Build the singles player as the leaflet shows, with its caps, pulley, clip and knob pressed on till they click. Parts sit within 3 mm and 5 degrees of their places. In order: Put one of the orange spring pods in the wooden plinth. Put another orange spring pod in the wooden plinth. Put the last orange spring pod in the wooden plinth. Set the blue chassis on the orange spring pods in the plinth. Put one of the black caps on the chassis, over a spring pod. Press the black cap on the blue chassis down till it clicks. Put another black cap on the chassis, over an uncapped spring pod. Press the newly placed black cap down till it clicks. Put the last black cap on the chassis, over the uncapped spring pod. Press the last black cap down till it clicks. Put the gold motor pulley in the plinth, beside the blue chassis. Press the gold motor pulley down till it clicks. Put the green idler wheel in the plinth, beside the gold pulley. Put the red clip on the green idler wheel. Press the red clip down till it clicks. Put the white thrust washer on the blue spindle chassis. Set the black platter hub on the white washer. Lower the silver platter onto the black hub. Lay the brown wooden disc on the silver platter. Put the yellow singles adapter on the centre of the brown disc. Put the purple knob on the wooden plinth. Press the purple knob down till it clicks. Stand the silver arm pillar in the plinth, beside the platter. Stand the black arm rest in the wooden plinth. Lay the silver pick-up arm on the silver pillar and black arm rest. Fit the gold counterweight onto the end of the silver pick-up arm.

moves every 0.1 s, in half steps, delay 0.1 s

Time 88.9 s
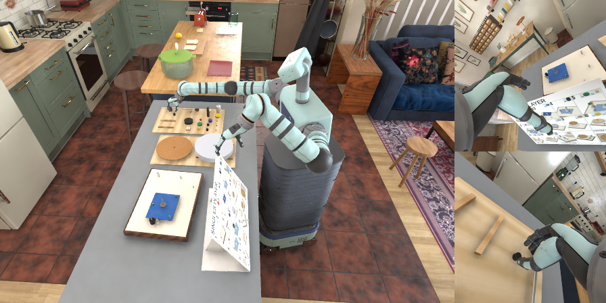C543 R413760633500600500405500533025t513520604i520558605m505558605e510717633 L505674444500600500592500540081t513510603i518411604m503410605e584668423

R503510499
R503524499
R504526500
R504520500t500503500i500497500m500497500
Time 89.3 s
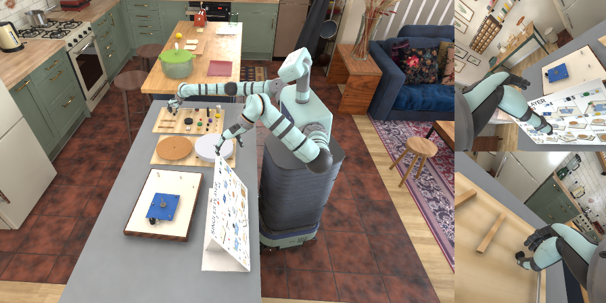C543 R413764633500600500405500533025t513520604i520558605m505558605e510718632 L505674444500600500592500540081t513510603i518411604m503410605e584668423

R504510500t500505500i500494500m500495500
Rt500505500m500495500
R503496499t500504500i500494500m500495500
Rt500504500i500494500m500495500
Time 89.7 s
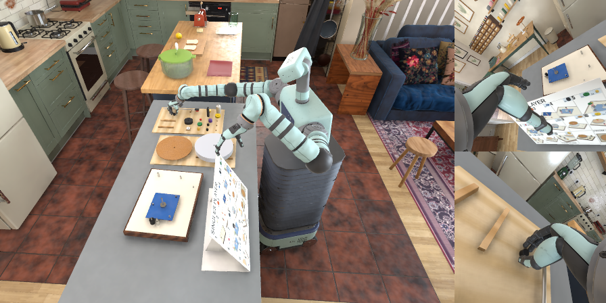C543 R413767633500600500405500533016t513525604i520553606m505553605e510720632 L505674444500600500592500540081t513510603i518411604m503410605e584668423

Rt500504500i500494500m500495500
Rt499500500i500497500m500495500
Rt500504499i499498499m500499499
Rt500506499i499498499
